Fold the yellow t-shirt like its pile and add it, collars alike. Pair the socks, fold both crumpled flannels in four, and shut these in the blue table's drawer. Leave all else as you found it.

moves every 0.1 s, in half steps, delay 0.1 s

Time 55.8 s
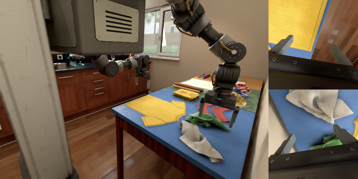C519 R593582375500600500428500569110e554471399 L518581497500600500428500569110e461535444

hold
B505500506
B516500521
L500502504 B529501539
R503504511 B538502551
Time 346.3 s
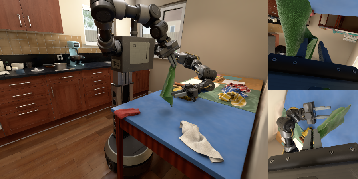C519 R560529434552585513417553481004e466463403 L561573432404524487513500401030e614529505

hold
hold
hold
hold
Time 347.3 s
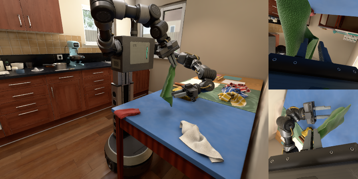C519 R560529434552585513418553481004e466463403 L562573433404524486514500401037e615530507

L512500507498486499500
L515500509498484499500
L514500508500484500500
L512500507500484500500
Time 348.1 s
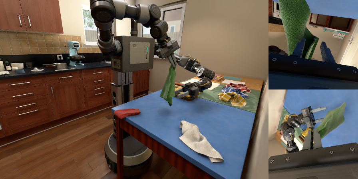C519 R560529434552585513418553481004e466463403 L566574435408525469531500405044e624540521

hold
hold
hold
hold
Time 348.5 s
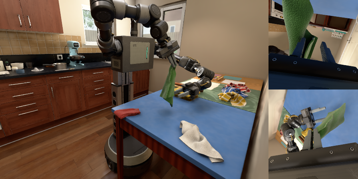C519 R560529434552585513418553481004e466463403 L566574435408525468533500406044e624540522

hold
hold
hold
hold
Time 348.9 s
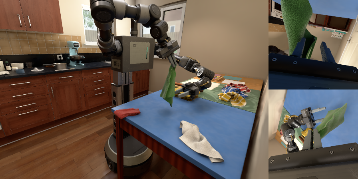C519 R560529434552585513418553481004e466463403 L566574435408525468533500406044e624540522

hold
hold
hold
hold
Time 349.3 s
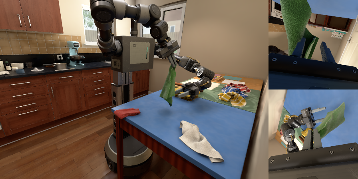C519 R560529434552585513418553481004e466463403 L566574435408525468533500406044e624540522

hold
hold
hold
hold
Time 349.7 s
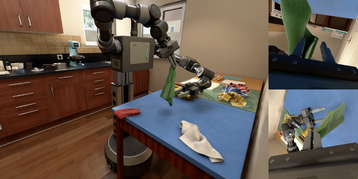C519 R560529434552585513418553481004e466463403 L566574435408525468533500406044e624540522

hold
hold
hold
hold
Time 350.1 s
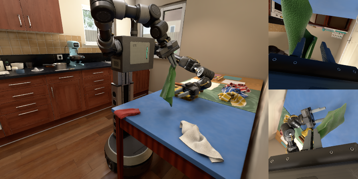C519 R560529434552585513418553481004e466463403 L566574435408525468533500406044e624540522

hold
hold
hold
hold
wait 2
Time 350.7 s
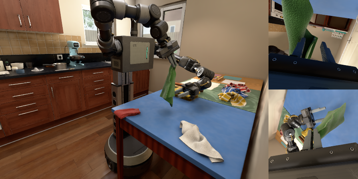C519 R560529434552585513418553481004e466463403 L566574435408525468533500406044e624540522

hold
hold
hold
hold
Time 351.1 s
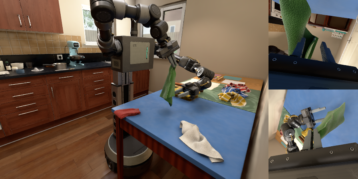C519 R560529434552585513418553481004e466463403 L566574435408525468533500406044e624540522

hold
L496498500
L492498498
L487498494
L484498492
L483496494
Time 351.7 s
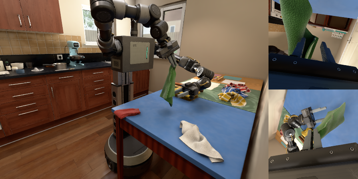C519 R560529434552585513418553481004e466463403 L565574434408524468533500405044e623540521

L483496494
L484496495
L485498493
L489498495
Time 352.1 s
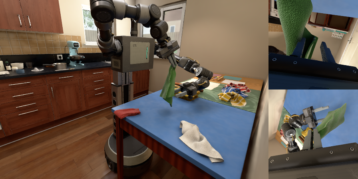C519 R560529434552585513418553481004e466463403 L561573433408525468533500405044e622541520

L492498498
hold
hold
L500500500
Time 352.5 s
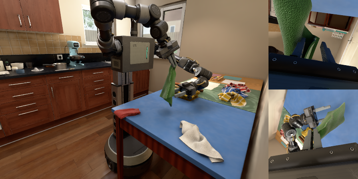C519 R560529434552585513418553481004e466463403 L560573433408525468533500406044e622541520

hold
hold
L500500500500500500460
L500500500500500500460
L500500500500500500460
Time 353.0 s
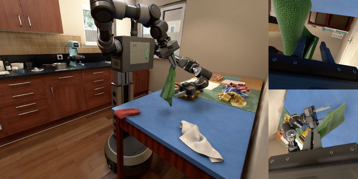C519 R560529434552585513418553481004e466463403 L560573432408524468533500406027e622541519

hold
hold
hold
hold
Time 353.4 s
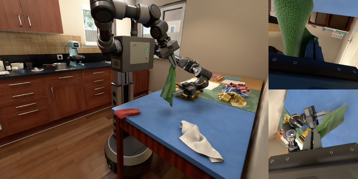C519 R560529434552585513418553481004e466463403 L560573432408525468533500406003e622541519

hold
hold
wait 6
R498500499497494498500 L508498507502498497500e513490513
R498500499495488497500 L519498514503496490500e523484521
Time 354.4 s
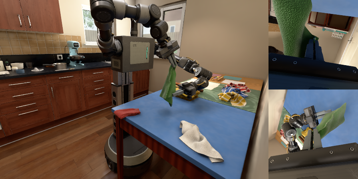C519 R560529434552585513418553480004e466463403 L560573432408525468533500406003e622541520

R496502500491482495500 L534494521506492483500
R496504500490476494500 L540494527509490477500
R496504500488474493500 L543490529511490474500
R496502500488472493500e489500498 L541488529511490474500
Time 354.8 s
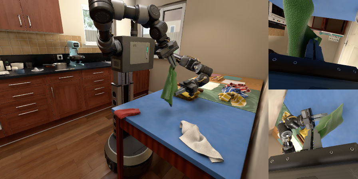C519 R559529434553584515423554467004e464465402 L567572437414537465538500408003e629536527

R496502500488472493500 L539486528512490472500
R494504499488472493500 L538486530512490472500
R496504500490474494500 L536482529511490474500
R495504497490474494500 L535480531513490475500
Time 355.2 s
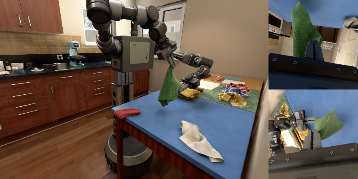C519 R558530434554583518433554449004e462466401 L574569442425555463544500410003e634528532

R497504498488472493500 L533476530515490476500
R496504500489472491500 L532472529516492474500
R496504500489474491500 L531468526516492474500
R494504499489474491500 L528468524516490474500
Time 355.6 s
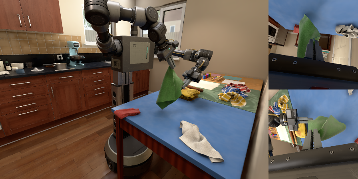C519 R558531434554581522447553434004e460468400 L581564448438570464550500413003e637518534

R495504497489474491500 L524466526515490476500
R496502500489474491500 L521464527515490476500
R496502500489474491500 L518460528516490477500e497420493
R496504500489474491500 L516458528517490475500e494408491
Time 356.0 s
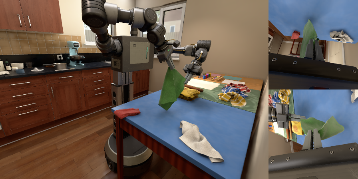C519 R557531433555580525462550422004e458470399 L586558453452582468556500417003e637505533

R495504497489474491500 L511454525517490475500e487404487
R495502497489474491500 L505454522517492475500e478404482
R496502500489472491500 L501452517518490478500e468400476
R496504500489472491500 L500452516518490478500e461398476
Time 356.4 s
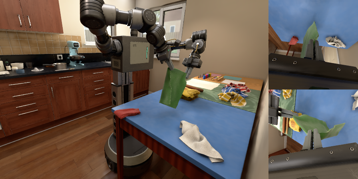C519 R556532433555579529479546414004e456471399 L588549458468592475561499420003e634486530

R496504500490474489500 L497450517520490479500e453400474
R494504499490476489500 L495450516520490479500e447404475
R494504499492478490500 L493454515517490480500e445412479
R497504498492480493500 L494460513515492483500e448422485
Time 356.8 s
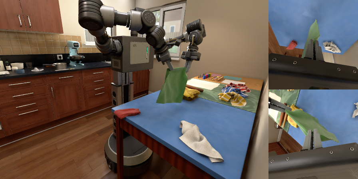C519 R555533432555577533498540409004e455473398 L587539461483597485566500425003e624468526

R498502499494484494500 L498468511513494487500e458440489
R500500500495488497500 L500476507508496491500e467458492
R500500500497494498500 L501488505e483478497
hold
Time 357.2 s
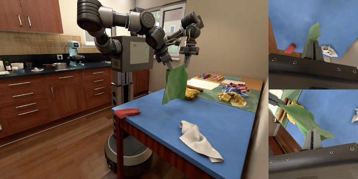C519 R554534432554577535508537407004e454473398 L587534462492599492569500427003e618459524

hold
hold
L500500500
hold
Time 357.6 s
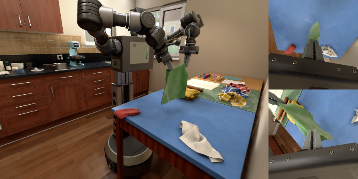C519 R555533432554576535508537407004e454473398 L587534463492599492568500427003e618459524

hold
hold
hold
hold
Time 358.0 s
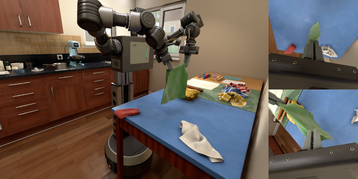C519 R555533432554576535508537407004e454473398 L587534463492599492568500427003e618459524

hold
hold
hold
hold
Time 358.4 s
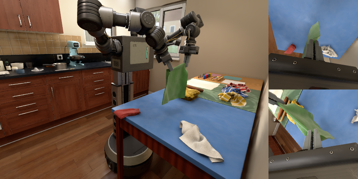C519 R555533432554576535508537407004e454473398 L587534463492599492568500427003e618459524

hold
hold
hold
hold
